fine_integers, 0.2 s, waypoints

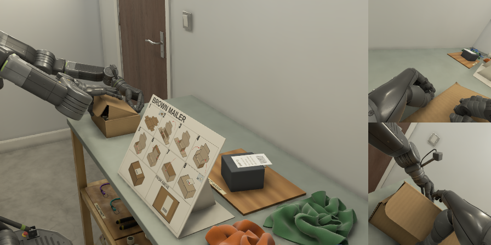R 463 -20 915, 39 3 -92, 92 6 39, 96, tips 16 -19 117, 21 116 118, 5 117 119, -13 117 115, -28 111 97. L 591 -40 883, -28 -74 -61, -93 36 0, 0, tips 14 -44 123, 22 -52 126, 4 -50 126, -13 -51 122, -28 -53 109. Base. Camera -54 -1701 1571, 43 81 -39, 88 -47 -1
46292,-2027,91459,19372,20708,4297,9600,1621,-1886,11739,2124,11610,11813,453,11655,11901,-1254,11709,11535,-2756,11133,9723,59084,-4018,88306,13135,-19037,6426,0,1422,-4361,12284,2193,-5206,12592,436,-5033,12559,-1273,-5112,12181,-2758,-5310,10945,0,0,0

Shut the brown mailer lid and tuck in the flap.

47995,-2040,93066,19578,20837,3962,9600,1516,-1855,11743,2120,11606,11816,445,11665,11892,-1247,11691,11513,-2844,11398,9456,58977,-4072,88252,13151,-19141,6319,6,1480,-4367,12306,2120,-4886,12489,444,-4888,12418,-1270,-5233,12174,-2761,-5335,10943,3,38,0
